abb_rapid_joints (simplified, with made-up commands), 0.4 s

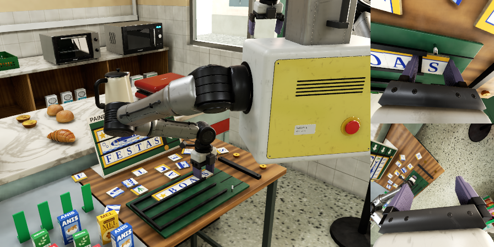R joints 113 23 -80 93 101 -104 72, 507 -60 544, 21 0 -98, 0 -100 0, 94. L joints 56 49 -98 119 54 -73 111, 357 203 25, 0 0 -100, 57 -82 0, 57. Torso joints 424. Base. Camera -724 388 697, 92 -10 -39, -12 -99 -2
T_ROB_R: MoveAbsJ [112.9,22.7,-79.7,92.8,101.2,-103.8,72.4], v10, fine, tool0;
T_ROB_R: g_MoveTo 94.0;
T_ROB_L: MoveAbsJ [56.3,48.8,-97.5,118.6,53.5,-73.5,111.5], v10, fine, tool0;
T_ROB_L: g_MoveTo 56.5;
Set_torso [423.9];
Set_base [0.0,0.0,0.0];

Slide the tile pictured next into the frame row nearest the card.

T_ROB_L: MoveAbsJ [55.9,50.3,-97.7,119.4,53.1,-73.1,111.1], v30, fine, tool0;
T_ROB_L: g_MoveTo 57.1;
Set_base [0.0,-0.1,0.0];
